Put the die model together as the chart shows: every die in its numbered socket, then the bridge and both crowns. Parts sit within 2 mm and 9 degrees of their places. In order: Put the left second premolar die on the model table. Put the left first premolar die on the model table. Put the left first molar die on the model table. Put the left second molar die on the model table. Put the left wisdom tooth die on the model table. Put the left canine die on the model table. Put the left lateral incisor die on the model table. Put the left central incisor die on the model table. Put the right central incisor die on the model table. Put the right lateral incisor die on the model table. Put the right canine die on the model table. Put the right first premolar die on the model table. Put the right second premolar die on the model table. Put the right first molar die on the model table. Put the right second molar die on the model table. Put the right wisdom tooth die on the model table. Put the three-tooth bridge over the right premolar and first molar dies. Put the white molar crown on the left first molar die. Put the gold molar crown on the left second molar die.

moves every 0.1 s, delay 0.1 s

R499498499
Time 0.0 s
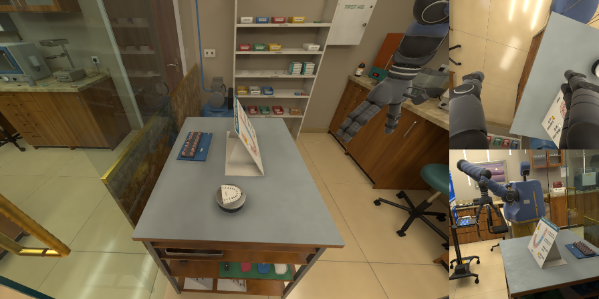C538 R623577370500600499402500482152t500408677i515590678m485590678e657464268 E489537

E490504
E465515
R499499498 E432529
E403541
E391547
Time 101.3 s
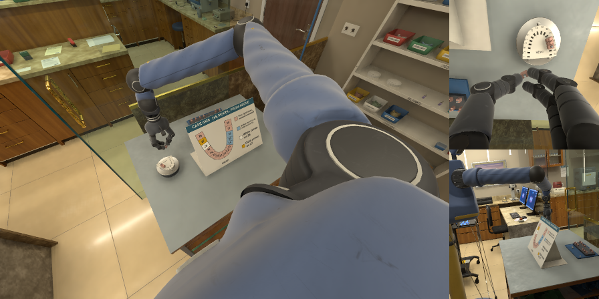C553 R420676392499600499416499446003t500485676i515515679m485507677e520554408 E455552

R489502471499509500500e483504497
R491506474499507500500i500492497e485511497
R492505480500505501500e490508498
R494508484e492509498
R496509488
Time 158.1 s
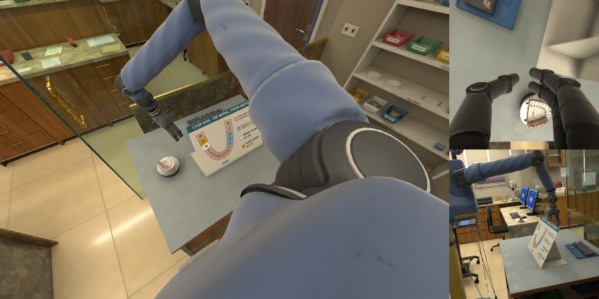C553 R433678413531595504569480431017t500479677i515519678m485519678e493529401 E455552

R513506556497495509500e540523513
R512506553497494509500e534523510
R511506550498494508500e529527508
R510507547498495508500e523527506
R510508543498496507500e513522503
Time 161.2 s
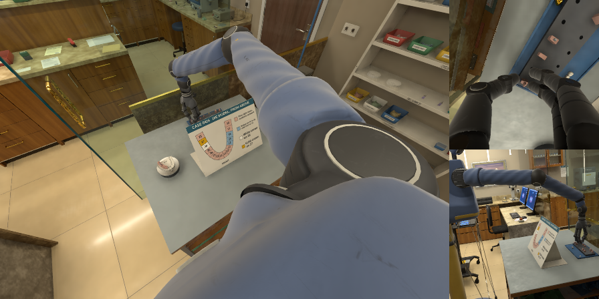C553 R445700470504600494585494448017t500479677i515519678m485519678e513561406 E455552

hold
Rt500505500m500495500
Rt500505500i500495500m500494500
Rt500501499i500499499m500498499
Rt500503498i500497499m500496498
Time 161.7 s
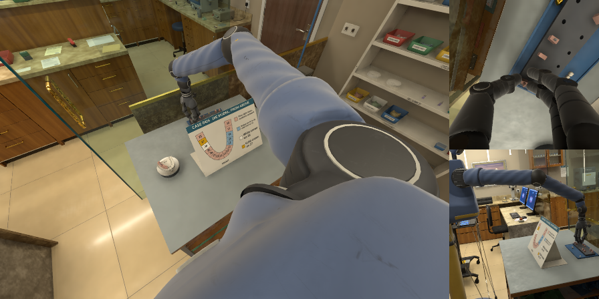C553 R445700470504600494585494448008t500484677i515514678m485515679e513561407 E455552

Rt500504498
Rt500505498i500497499m500495498
hold
hold
hold
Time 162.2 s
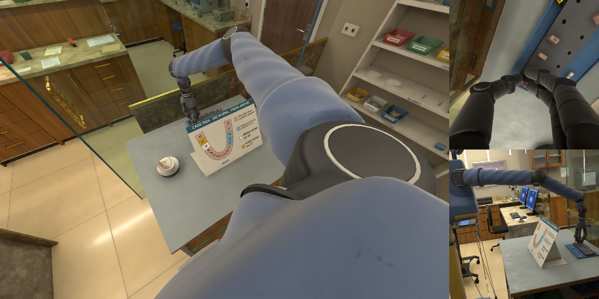C553 R445700470504600494585494448005t500485676i515511677m485515678e513561406 E455552

hold
R501497498
hold
hold
hold
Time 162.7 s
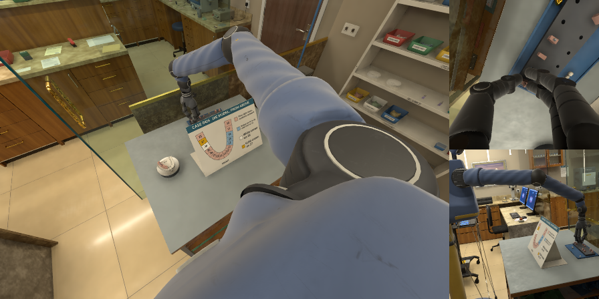C553 R445700470504600494585494448005t500485676i515510677m485515678e513561407 E455552

R500497498
R500496498
R500493498
R501490498
R501486499
R500483499
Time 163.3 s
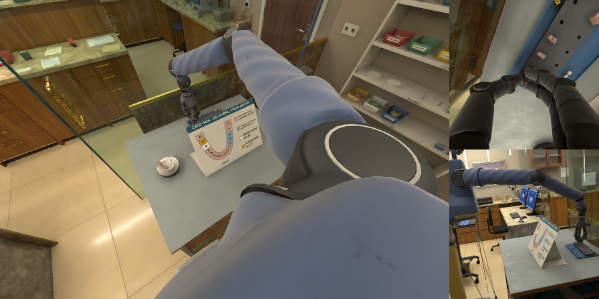C553 R445698469504600494585494448005t500485676i515510677m485515678e514559407 E455552

R499477496
R498474492
R496473487
R493476480
R490480472
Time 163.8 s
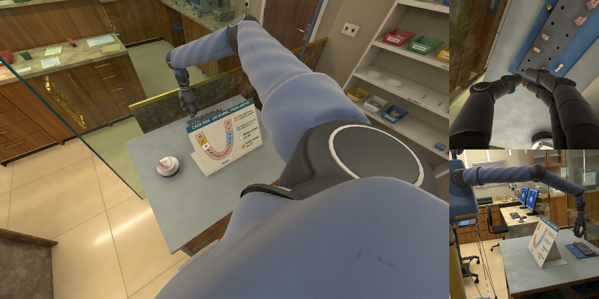C553 R444687467503600495585494448005t500485676i515510677m485515678e518552408 E455552

R487483465
R484488458
R481490452e498494500
R481492449
R481493446
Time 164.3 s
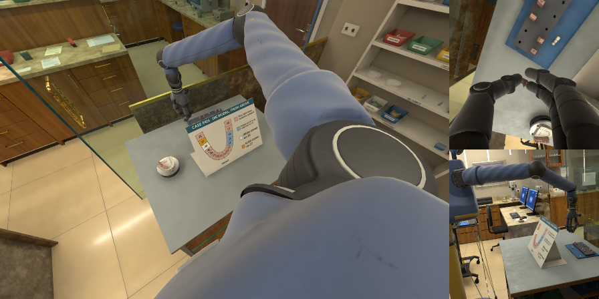C553 R437680449504600495585495448005t500485676i515510677m485515678e523547408 E455552

R484495446
R486495445
R489495444
R490495443e496500500
R492495443e496501500
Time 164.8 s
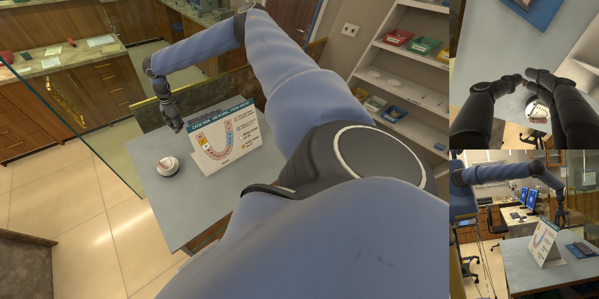C553 R429678421504600495585494448005t500485676i515510677m485515678e523546409 E455552

R495495444e496501500
R498496447t500503499m500494498e497504500
R499496449e496504500
R500498453e495504500
R500498458e493504499
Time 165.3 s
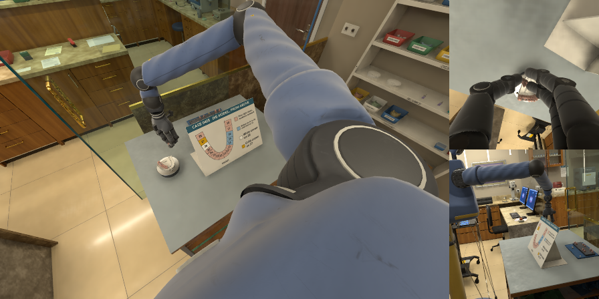C553 R426676394504600496585495448005t500485676i515510677m485515678e521546409 E455552

R501502463e494505500
R500503467e494507500
R501505473e494506500
R501506478
R500508484
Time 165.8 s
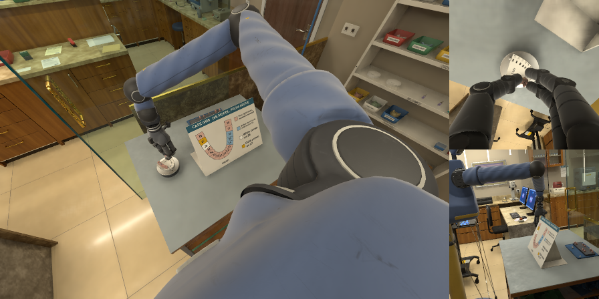C553 R426678376504600495585494448005t500485676i515510677m485515678e517547408 E455552

R500509489
R500507494
R500504497
R500501498
hold
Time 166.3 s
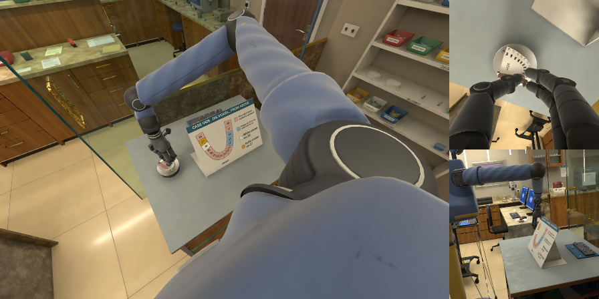C553 R426683371504600495585494448005t500485676i515510677m485515678e515551408 E455552

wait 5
R500499499
hold
hold
hold
R500500499500500501500
R501502499500500503500
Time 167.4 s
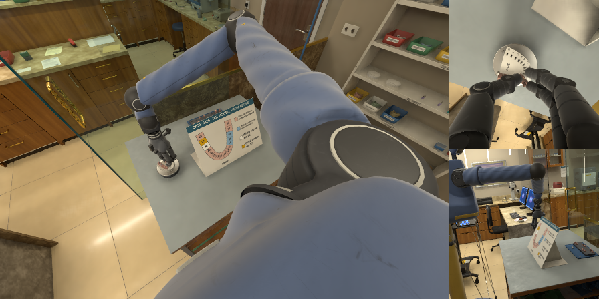C553 R426683371503600495585494448005t500485676i515510677m485515678e515551408 E455552

R503505500501500505500
R505506500501500506500
R504506499501500506500
R503506499501500505500
R501505498500500504500
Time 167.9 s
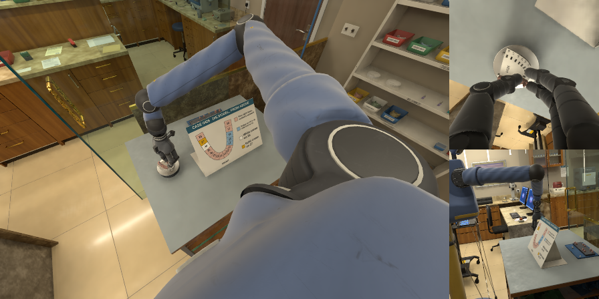C553 R427686372495600496586502448005t500485676i515510677m485515678e522554409 E455552

R500505499
R500503499
R500502499
R500500498
hold
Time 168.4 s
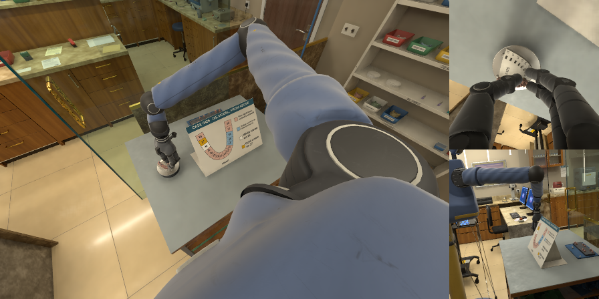C553 R428689372492600496585504448005t500485676i515510677m485515678e525556409 E455552

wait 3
R500499498
R500500498
R500501498499500499500
R499501498
R499502497499501499500
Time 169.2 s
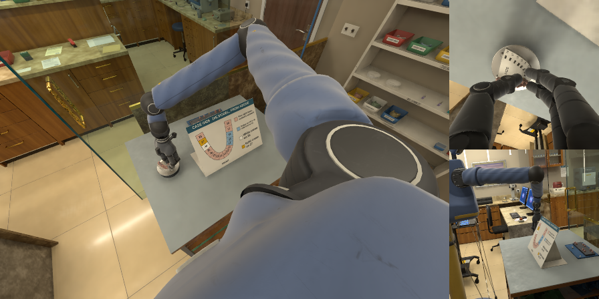C553 R428689372493600495585504448005t500485676i515510677m485515678e525556409 E455552

R499502497
R500502498500500500500
hold
hold
hold
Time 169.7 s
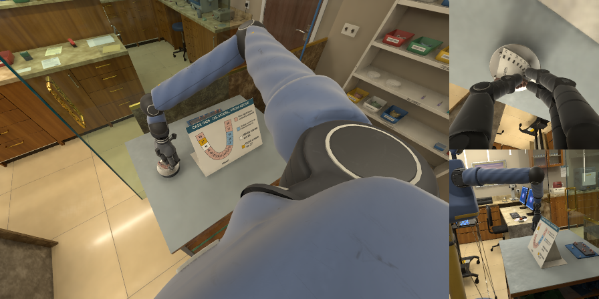C553 R428691371494600494585502448005t500485676i515510677m485515678e524557409 E455552

hold
hold
hold
R499499498501500499500
R499500498501500498500
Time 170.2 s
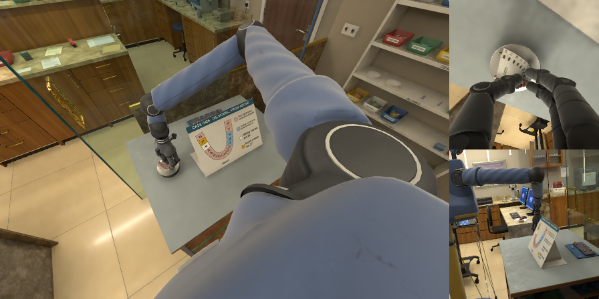C553 R427691371493600494585502448005t500485676i515510677m485515678e524557409 E455552

R499501498502500497500
R499501498503500496500
R498501498503500496500
R498501498502500497500
R499500498501500498500
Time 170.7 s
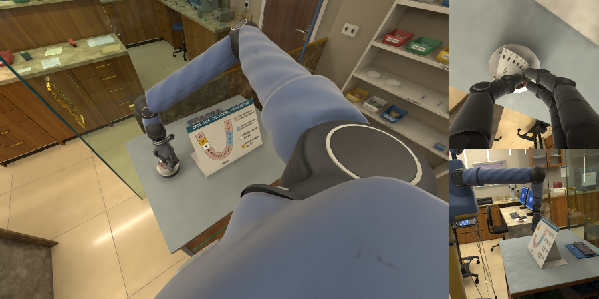C553 R427692371499600497585500448005t500485676i515510677m485515678e518557408 E455552

R500499498501500499500t500502500m500495498
R500499498t500501500m500498499
Rt500499500i500501500m500501500
Rt500498499i500503500m500503500
Rt500497499i500504500m500503500
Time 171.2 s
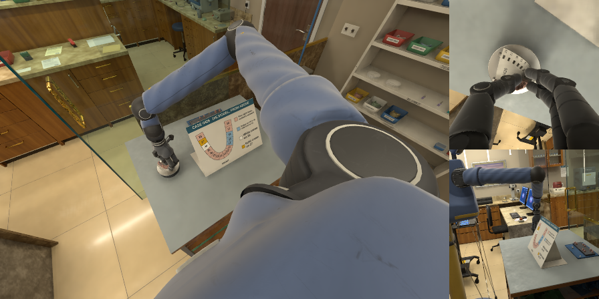C553 R427692371501600499585499448006t500484677i515510677m485516678e515557408 E455552

Rt500497500i500504500m500503500
Ri500504500
Ri500504501m500501500
Rt500499500
Rt500499500i500503501
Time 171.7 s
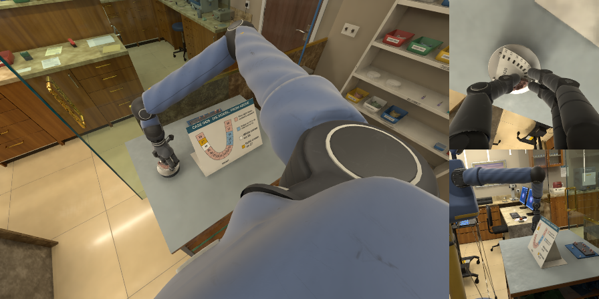C553 R427692371501600499585499448014t500481676i515516677m485519678e515557408 E455552

hold
hold
R500494499
R500489499e499492500
R500481499
R500474500
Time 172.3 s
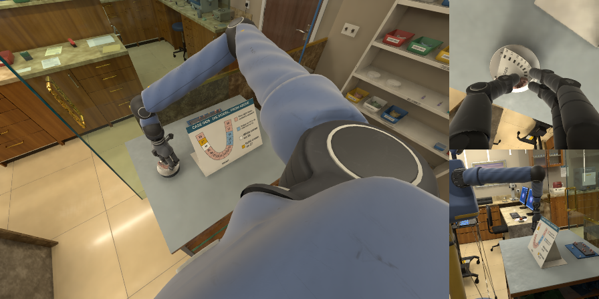C553 R427690371501600499585499448016t500480676i515519678m485519678e515555408 E455552

R500472508
R499475517
R497480531
R497486540
R497492548500500499500
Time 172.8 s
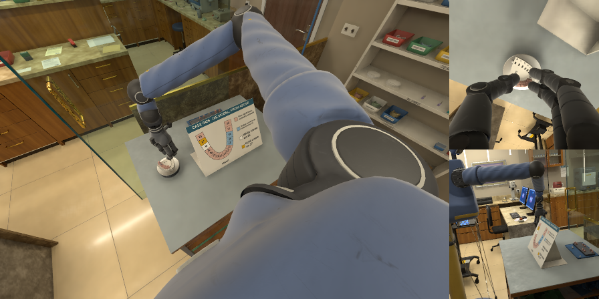C552 R426678381500600499585499448016t500480676i515519678m485519678e520548409 E455552

R497496552e503494500
R498499552
R499500550500500500500
R504501549
R509502550
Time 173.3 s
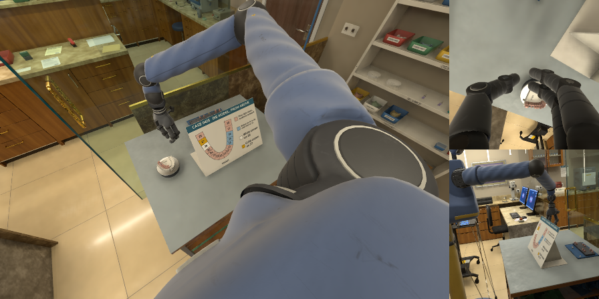C553 R425677408502600497585497448016t500480676i515519678m485519678e522545409 E455552

R516502551501501500500
R520502551
R524503550500500500500e509502501
R527503548e509500501
R530502546
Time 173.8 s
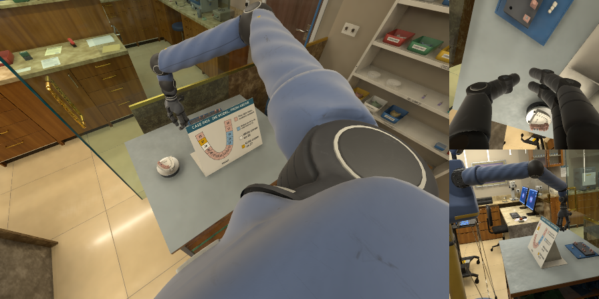C553 R435679435502600496585496448016t500480676i515519678m485519678e527546409 E455552

R533502544501501499500
R536502544
R537502543
R539502541
R540502540500500500500
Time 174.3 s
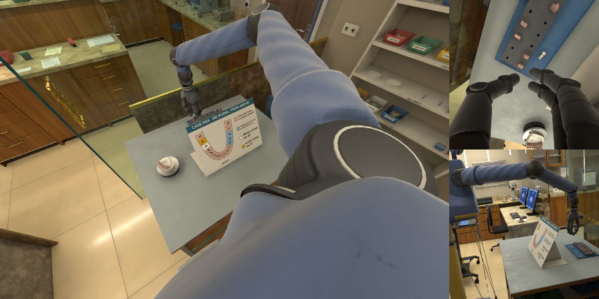C553 R453681459502600496585496447016t500480676i515519678m485519678e534547409 E455552

R540503539e503506501
R539504538e499505500
R539504537501500499500e496508500
R537504534
R533504532
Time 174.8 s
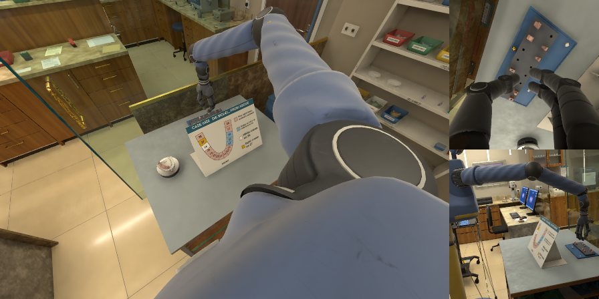C553 R474684479503600495585495447016t500480676i515519678m485519678e538549409 E455552

R530504530e487520501
R526506525500500499500e483525498
R524507521
R519508516
R515504514
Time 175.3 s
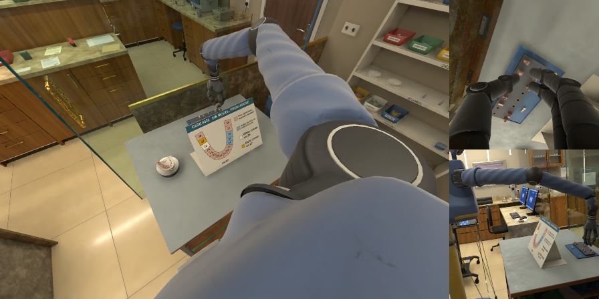C553 R489688495503600494585494447016t500480676i515519678m485519678e534557409 E455552

R512507508
R509508505
R505506502
R502504500
hold
